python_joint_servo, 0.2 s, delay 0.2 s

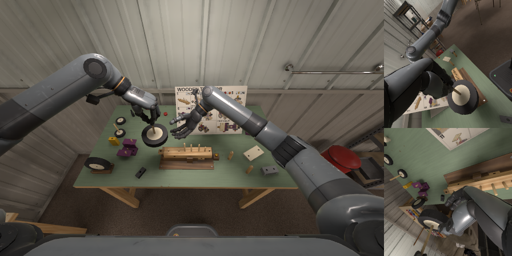R joints 51 27 -45 78 105 -81 106, 528 87 1052, -49 87 1, -1 1 -100, 50, tips 17 13 124, 27 80 125, 6 80 125, -16 80 121. L joints 41 71 -28 120 110 -77 -38, 479 161 1150, -2 0 -100, 1 100 0, 0, tips 17 -41 123, 24 -54 125, 6 -50 123, -14 -43 57. Torso joints 777. Base. Head 0 50. Camera 128 0 1527, 64 0 -77, 0 -100 0
right.servo_j([0.885, 0.471, -0.782, 1.362, 1.837, -1.414, 1.848])
right.gripper.move(0.050)
right.move_thumb(0.017, 0.013, 0.124)
right.move_index(0.027, 0.080, 0.125)
right.move_middle(0.006, 0.080, 0.125)
right.move_ring(-0.016, 0.080, 0.121)
left.servo_j([0.718, 1.246, -0.484, 2.091, 1.922, -1.342, -0.668])
left.gripper.move(0.000)
left.move_thumb(0.017, -0.041, 0.123)
left.move_index(0.024, -0.054, 0.125)
left.move_middle(0.006, -0.050, 0.123)
left.move_ring(-0.014, -0.043, 0.057)
torso.move(0.777)
base.move(0.000, 0.000, 0.000)
head.move(0.002, 0.873)

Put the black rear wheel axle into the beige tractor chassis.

right.servo_j([0.863, 0.456, -0.783, 1.388, 1.816, -1.367, 1.826])
right.move_index(0.026, 0.080, 0.125)
left.servo_j([0.718, 1.247, -0.483, 2.092, 1.923, -1.342, -0.667])
left.move_thumb(0.018, -0.049, 0.120)
left.move_index(0.023, -0.048, 0.123)
left.move_middle(0.006, -0.049, 0.122)
left.move_ring(-0.013, -0.042, 0.057)
